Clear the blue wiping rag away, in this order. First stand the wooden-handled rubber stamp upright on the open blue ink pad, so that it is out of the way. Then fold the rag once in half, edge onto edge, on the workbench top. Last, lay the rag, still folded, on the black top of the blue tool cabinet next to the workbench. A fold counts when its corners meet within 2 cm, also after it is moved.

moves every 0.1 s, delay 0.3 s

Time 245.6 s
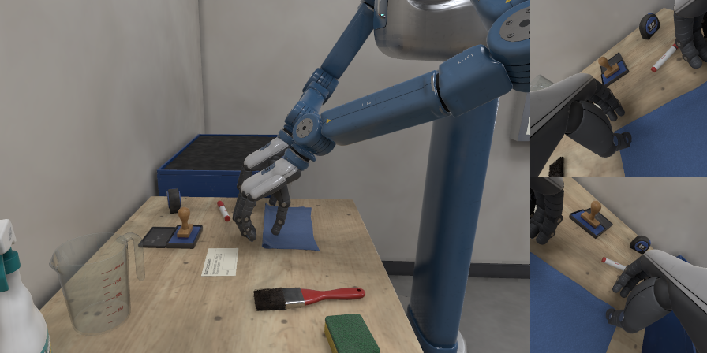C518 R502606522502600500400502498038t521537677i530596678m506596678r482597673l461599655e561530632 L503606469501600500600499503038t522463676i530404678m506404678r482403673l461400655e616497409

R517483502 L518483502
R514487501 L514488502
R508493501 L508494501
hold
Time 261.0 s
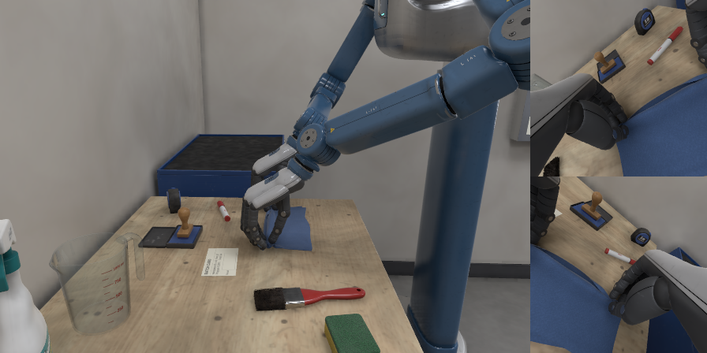C518 R509612522501600500400501502002t522553677i530577679m506575678r482575673l461580655e569534631 L506612466500600500600500498004t522447676i530422678m506422678r482425673l461422655e617497409

Rt501513496i499491497m501496498 L502501500t500497500i500506499m500505500
Rt501520493i498487495m501494496 Lt500491497i499506498m500504498
Rt502521493m501493497 Lt501484495i499510497m500505497
Lt501478493i498512496m501506497
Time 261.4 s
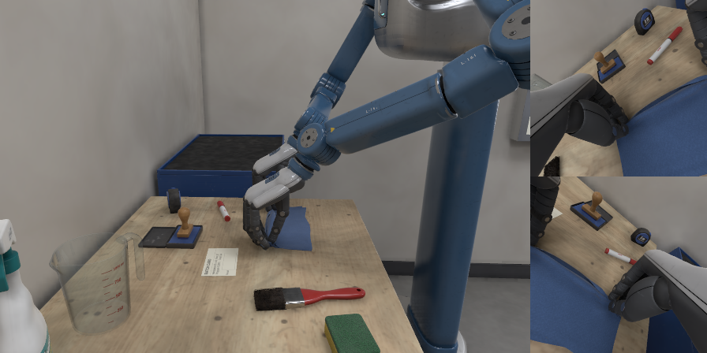C518 R510612522501600500400501502000t522554677i531574679m505571679r482570673l461574655e569534631 L506612466501600500600499498000t522445677i530425679m506426679r482430673l461427655e617496408

hold
hold
Li499513495m500506497
R501500502 L502500500t502479493
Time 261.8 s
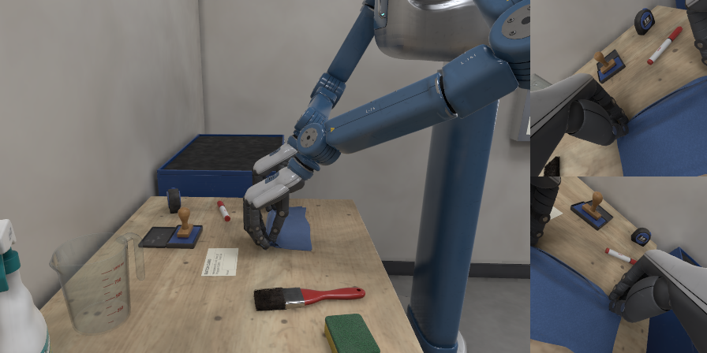C518 R510612522501600500400501502000t521555677i530574679m506571679r482570673l461573655e569534631 L506612466501600500600499498000t522445677i530426679m505428678r482430673l461427655e616496408

R501494502 L503494500
R502485502 L503485500
R503474501e493496503 L503473501
R505466501e491494503 L504465501
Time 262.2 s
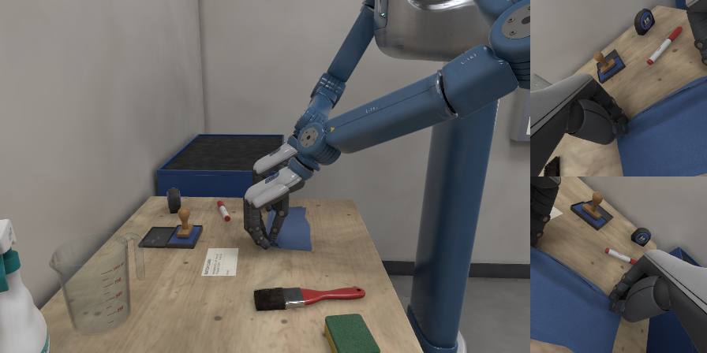C518 R510612522501600500400501502000t521555677i530574679m506571679r482570673l461573655e569534631 L507611466501600500600499498000t522444677i530426679m505429678r482430673l461427655e617496408

R506459501e491494502 L507459501
R507454501e491494501 L509455501
R508455501e490494499 L509454501
R508458501e491495498 L509458501
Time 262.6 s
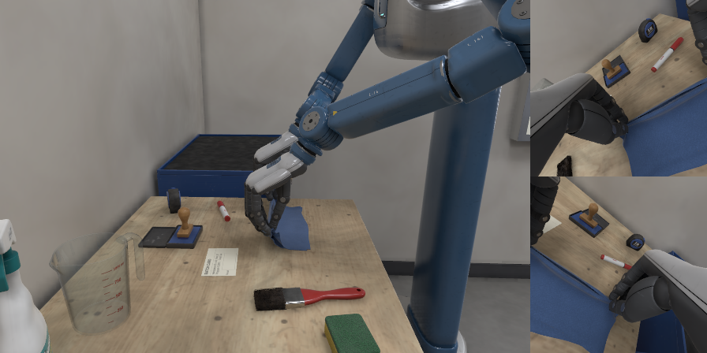C518 R511601522501600500400501502000t521555677i530574679m506571679r482570673l461573655e568533633 L508600466500600500600500498000t522444677i530425679m505429678r482430673l461427655e617490404

R508465501e493496496 L508465501
R506469500e493496495 L507470501
R505476500e494496495 L506476500
R505482501e495497496 L505482500
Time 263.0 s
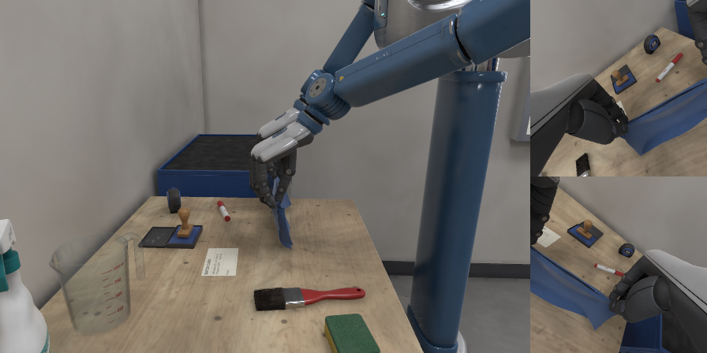C518 R514583522501600499400501502000t521555677i530574679m506571679r482570673l461573655e565532634 L511583466500600500600500498000t522443677i530425679m505429678r482430673l461427655e616475397

R504490502 L504490501
R502496501
hold
hold
